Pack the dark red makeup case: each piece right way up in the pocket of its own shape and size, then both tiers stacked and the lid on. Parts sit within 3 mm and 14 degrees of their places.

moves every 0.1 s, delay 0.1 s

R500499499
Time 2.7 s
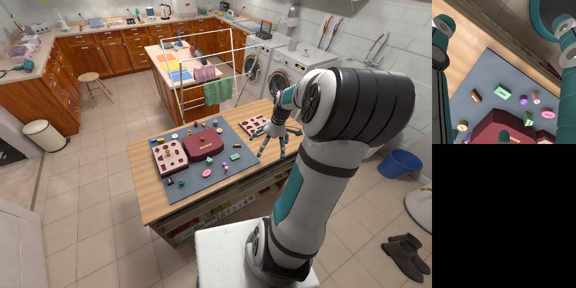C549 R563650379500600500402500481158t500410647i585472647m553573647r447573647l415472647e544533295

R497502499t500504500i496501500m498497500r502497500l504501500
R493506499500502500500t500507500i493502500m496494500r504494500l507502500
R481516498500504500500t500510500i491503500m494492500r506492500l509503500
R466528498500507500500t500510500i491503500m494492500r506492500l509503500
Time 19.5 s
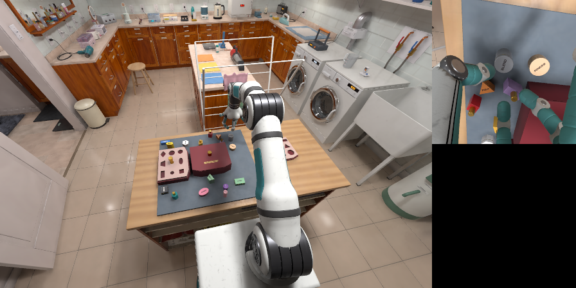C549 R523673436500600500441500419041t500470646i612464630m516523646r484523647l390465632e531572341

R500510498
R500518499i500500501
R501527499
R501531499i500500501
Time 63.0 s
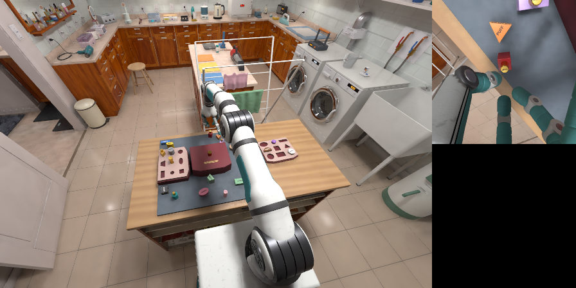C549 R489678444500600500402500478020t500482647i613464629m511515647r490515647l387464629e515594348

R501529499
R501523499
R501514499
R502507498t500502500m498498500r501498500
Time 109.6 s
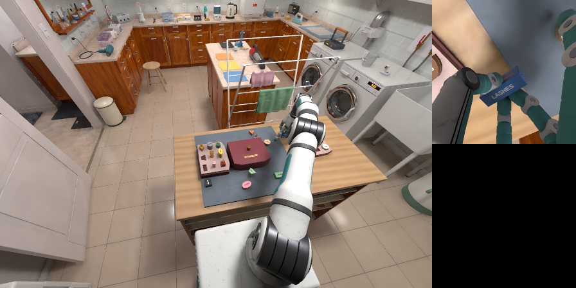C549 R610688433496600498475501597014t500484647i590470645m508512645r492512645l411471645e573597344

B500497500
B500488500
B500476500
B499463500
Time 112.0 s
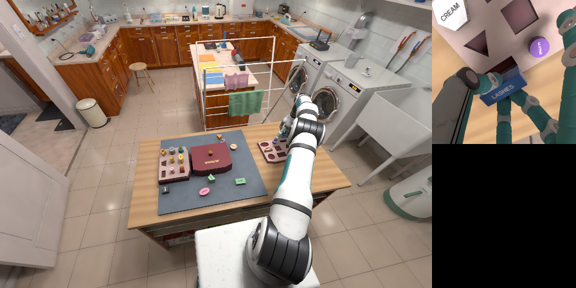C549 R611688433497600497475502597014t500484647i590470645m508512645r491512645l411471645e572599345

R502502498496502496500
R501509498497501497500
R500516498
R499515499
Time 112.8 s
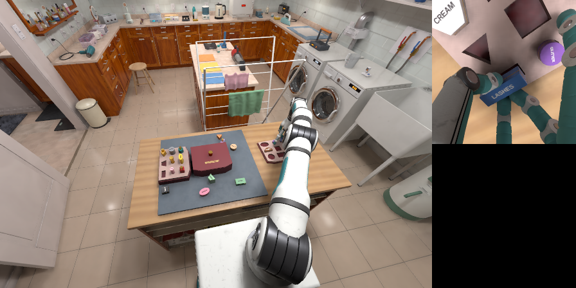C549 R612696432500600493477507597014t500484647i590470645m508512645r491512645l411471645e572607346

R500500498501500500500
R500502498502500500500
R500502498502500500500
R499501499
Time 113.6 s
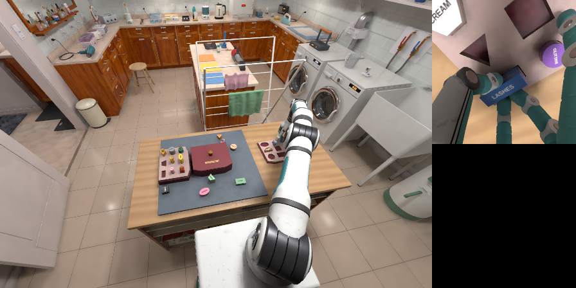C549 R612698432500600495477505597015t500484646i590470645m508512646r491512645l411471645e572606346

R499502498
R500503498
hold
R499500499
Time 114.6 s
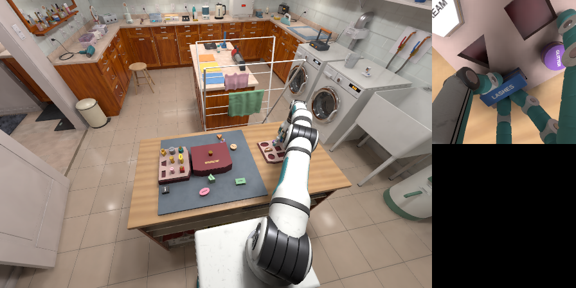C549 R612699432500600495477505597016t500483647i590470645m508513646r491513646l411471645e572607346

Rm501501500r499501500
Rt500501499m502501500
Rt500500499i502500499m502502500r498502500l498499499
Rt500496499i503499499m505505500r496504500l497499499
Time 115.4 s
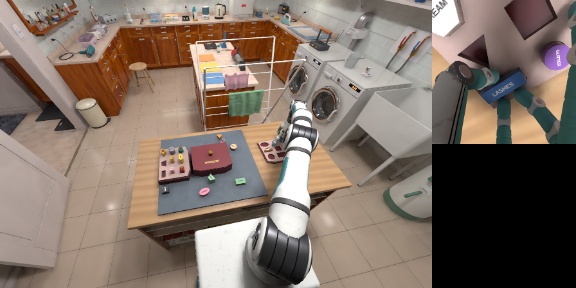C549 R612699432500600495477505597030t500477646i604466636m513519646r486518646l394466635e572607346

R499492498i509497493l493497494
R496480496t500496500i506498495m503504500r497505500l496499496
R491467491500501500500t500493500i504499497m504505500r497505500
R484464485501502500500m503504500r498503500l496499496
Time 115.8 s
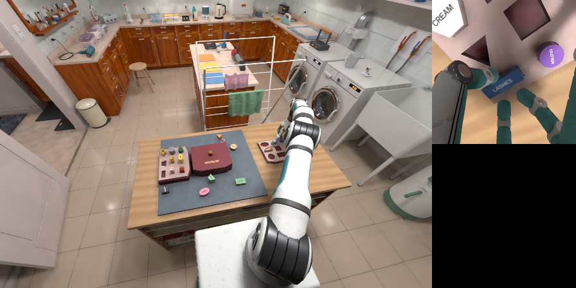C549 R609690430500600495478505598040t500472646i612464630m516523646r483523646l391465633e571597345

R476474477501503500500l496499496
R471483472500503500500
R466490467500503500500
R461495463500504500500
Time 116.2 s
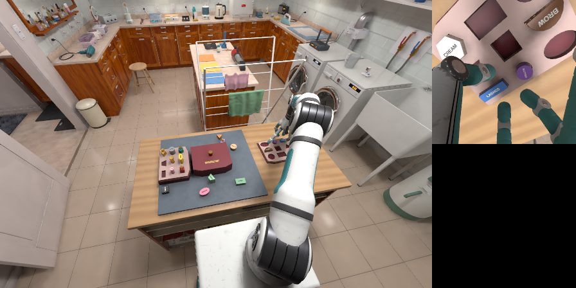C549 R598684420501600496482504598043t500470646i613464629m517524646r483524646l391465633e565574338

R457498459500504500500
R456499457500504500500
R454499456500504500500
R454499456500503501500
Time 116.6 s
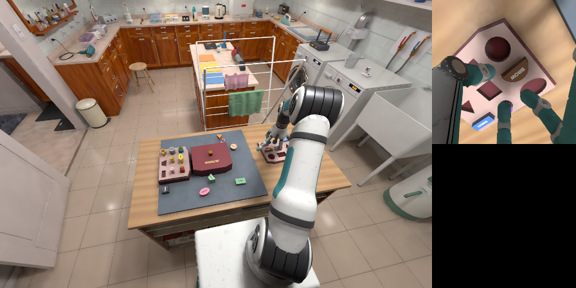C549 R579683402501600497488503599043t500470646i613464629m517524646r483524646l391465633e556557328

R454499456500502501500
R454499455500502501500
R454499455
R455500456501501500500
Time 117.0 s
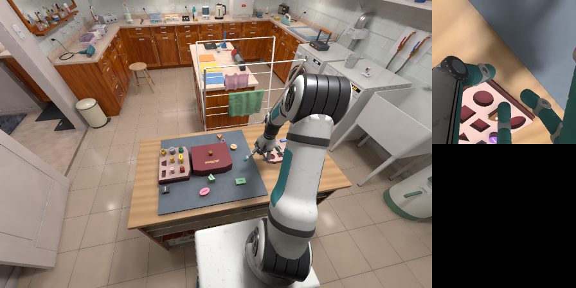C549 R559683384501600498491502600043t500470646i613464629m517524646r483524646l391465633e547545317

R455500457501500500500
R455499456500498501500
R457499458500497501500
R461499462500497501500
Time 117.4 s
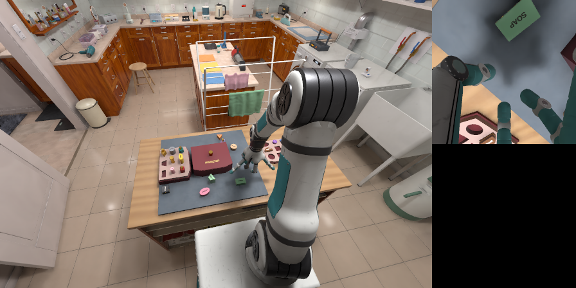C549 R538683364501600500489500599043t500470646i613464629m517524646r483524646l391465633e538538306

R470499471500497501500
R483500483
R493500492
hold
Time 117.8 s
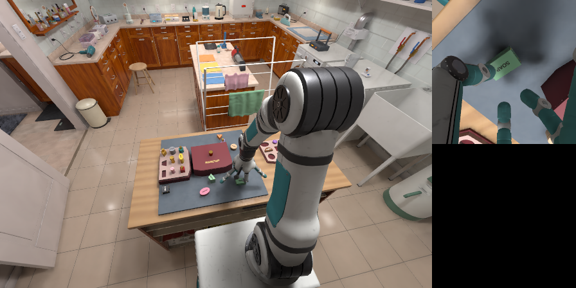C549 R531684357501600500487500599043t500470646i613464629m517524646r483524646l391465633e535536301

R501499499
hold
hold
hold
hold
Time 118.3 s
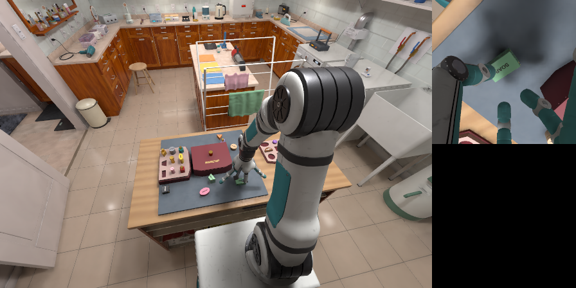C549 R531683357500600500487500599043t500470646i613464629m517524646r483524646l391465633e535536301

R502500500
hold
hold
R501500499
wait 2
R501502499
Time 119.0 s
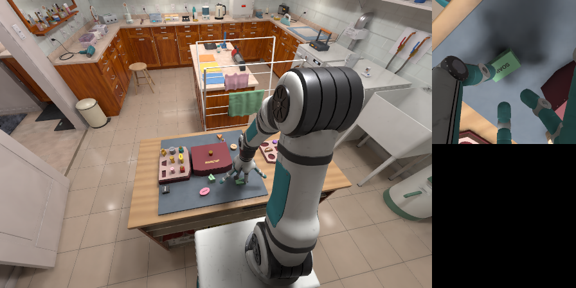C549 R531684357500600500487500599043t500470646i613464629m517524646r483524646l391465633e535536302

R501506499
R501515499
R501523499
R501528499
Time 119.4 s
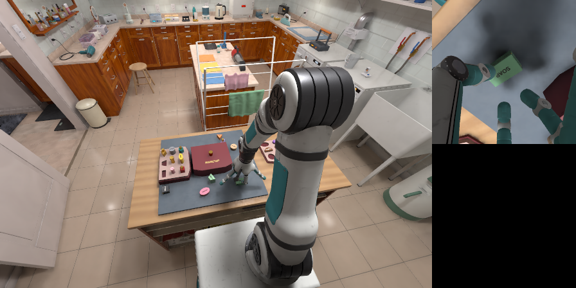C549 R531692357500600500487500599043t500470646i613464629m517524646r483524646l391465633e535539308

R501527499
R501519499
R501509499t500501500m499499500r501499500
R501503499t500504500m497496500r502496500
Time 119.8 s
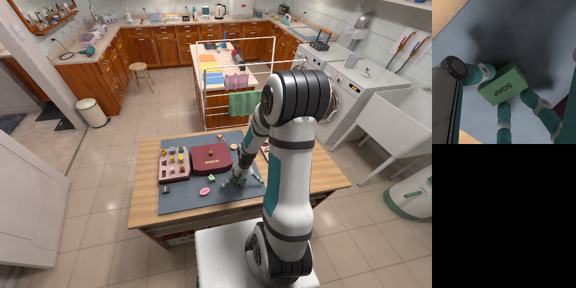C549 R531699357500600500487500599043t500470646i613464629m517524646r483524646l391465633e534543315

hold
Rt500504500m497496500r503496500
Rt500504500m497496500r503496500
Rt500501500m499498500r502498500
Rt500506497i499500501m497496497r503496497l497499497
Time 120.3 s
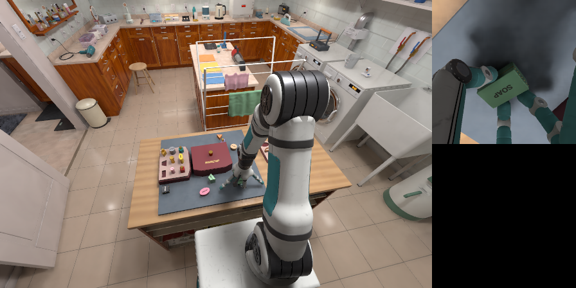C549 R531699357500600500487500599034t500474647i613464629m514520647r486520647l391465633e534544315

Rt500512494i496501504m494492495r505492495l500499500
Rt500516492i494502506m492489493r507489493l503501503
Ri493502506m494489494l505502504
Ri493502506m495488494r506489494l506502505
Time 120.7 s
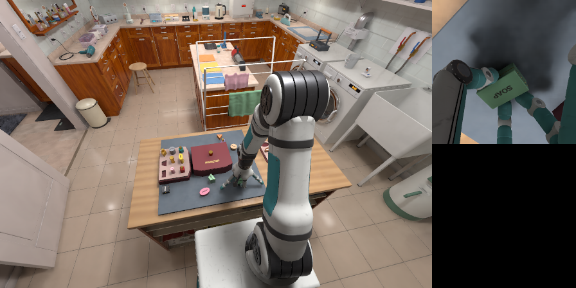C549 R531699357500600500487500599030t500476646i607465635m512519645r488519645l394466635e534544316

Ri494502505r505489495l505502504
Rl505501503
R501498500
R505492502
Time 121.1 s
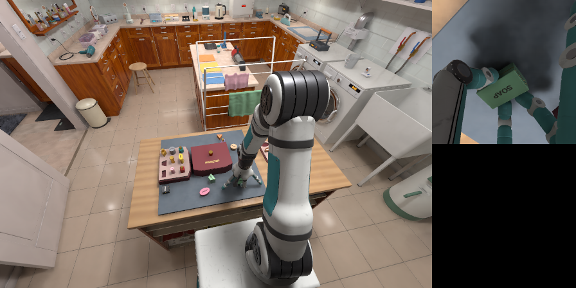C549 R531699357500600500487500599030t500476646i600467640m512519645r488519645l401468640e534544315

R511486506t500515492i499500500m496488494r504488494l504502503
R524484515500501500500l506502503
R538486525500502500500
R548492532r503488495l502501501
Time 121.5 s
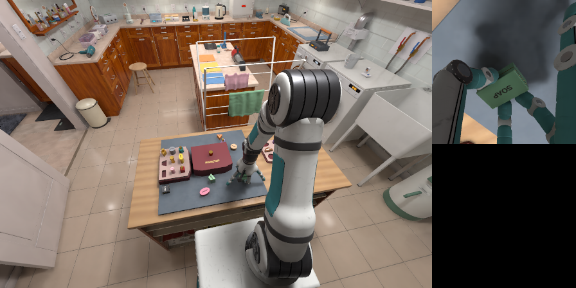C549 R541693364500600500488500599030t500476646i596469643m512518645r488518645l407470643e539542314

R553497535499501500500m497488495l503501502
R555499536l504501502
R555499536500499500500l503501501
R554499535500497499500
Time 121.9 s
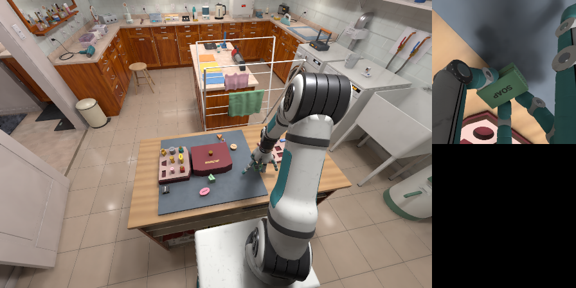C549 R564693379499600499488501599030t500476646i595469643m512518646r488518646l410471645e550549320

R554499535500497499500l501500500
R553499536501496500500
R553500535501495500500
R549500532500495499500t500516492m498487495r502488495
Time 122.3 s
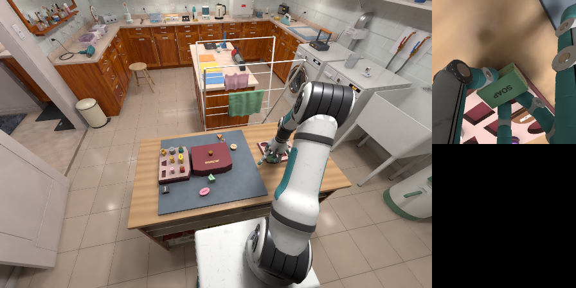C549 R590693396499600498481501598030t500476646i595469643m512518646r488518646l411471645e561559328

R543499528500496499500
R529499519501497499500
R515501509501498500500
R504505502
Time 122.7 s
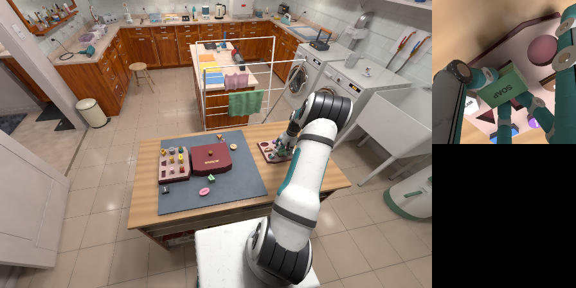C549 R600693403499600498477501597030t500476646i595469643m512518646r488518646l411471645e567567332

R500508500
R499506499500500499500
Rm498487494r501487495
hold
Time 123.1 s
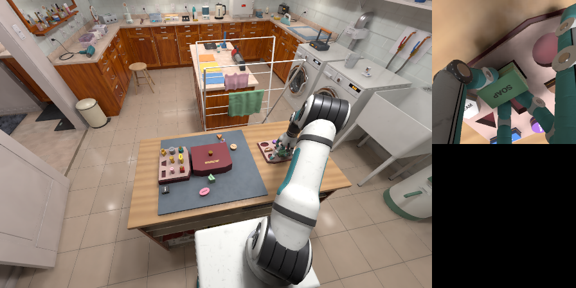C549 R601696404499600498477502597030t500475646i595469643m512518646r487518646l411471645e568569333

hold
hold
Rm499487495
R499498499
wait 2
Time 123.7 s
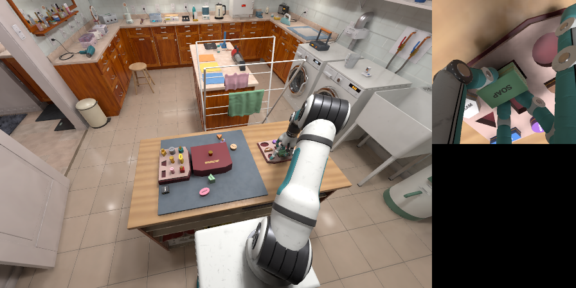C549 R601696404499600498477502597030t500475646i595469643m513518646r487518646l411471645e568568333

R499499499m500486494r501487495
hold
hold
R499501500
R499502500501499499500
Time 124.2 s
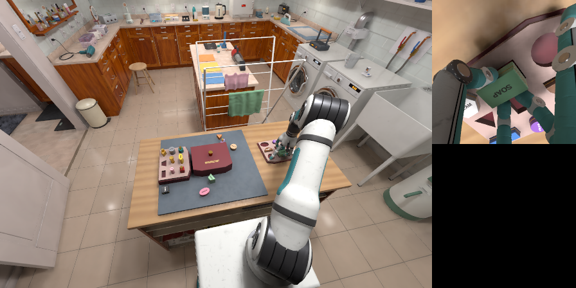C549 R600696404499600498477502597029t500475646i595469643m513517646r487517646l411471645e568569333

R499502500t500517491r499488495
R500501499500500499500
R500502499
R500502499
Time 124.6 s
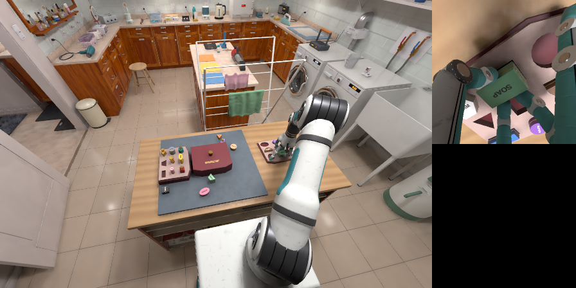C549 R600697404501600499477502597029t500475646i595469643m513517646r487517646l411471645e568569334

R499503499
R499503499
R500502499m501487495
R500502499
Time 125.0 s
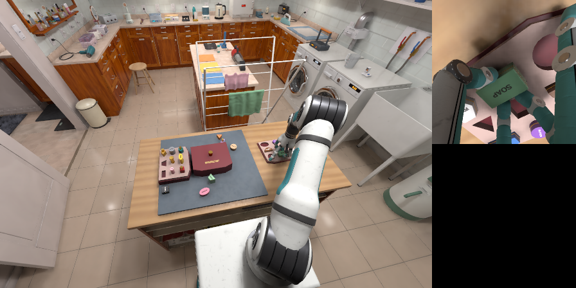C549 R600699404501600498477502597029t500475646i595469643m513517646r487517646l411471645e568570334

hold
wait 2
Rt500509496i503499498m500494498r500495498
Rt500500501i501500500m500499500r500499500
Rt500499500m501500500r499500500
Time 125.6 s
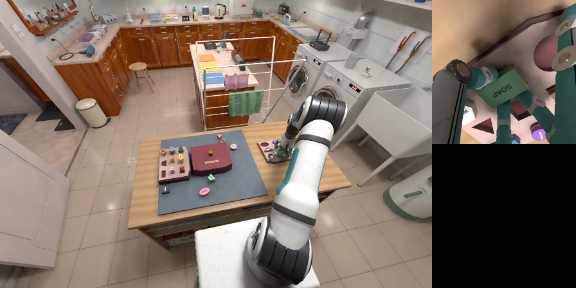C549 R600699404501600498477502597031t500474647i594469644m513518646r487518646l411471645e568570334

Rm501501500r499500500
Rt500500499r499501500
Rt500499500m502501500r498501500l498500499
Rt500495500i504499497m505506500r495505500l494498497
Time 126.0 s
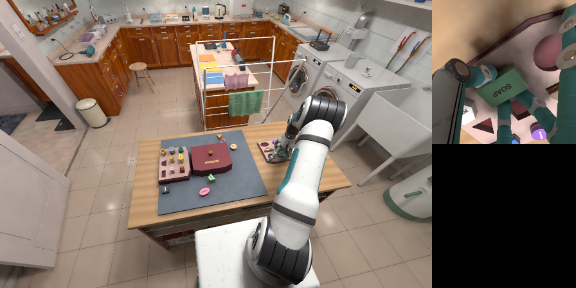C549 R600699404501600498477502597033t500472647i595469643m514519646r487519646l411471645e568570334

Rt500494499i510497493m506507500r494507500l486496492
Ri513496491m505507501l484495490
Rt500499500i512496490m502504501r498503501l485495490
R500496499t500502501i508497493l490497492
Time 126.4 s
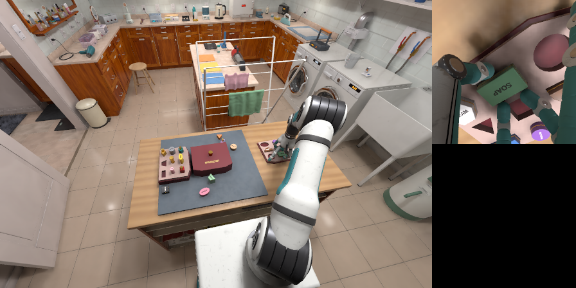C549 R600699404501600498477502597048t500467646i606466635m518525646r481525646l394466635e568570334

R500492499i507498494m501502501l494498495
R497481499500501500500m499498500r502498500l496499496
R493467500500502500500t500504500m496495500r504496500
R481457504501506500500t500507500m494492500r505493500
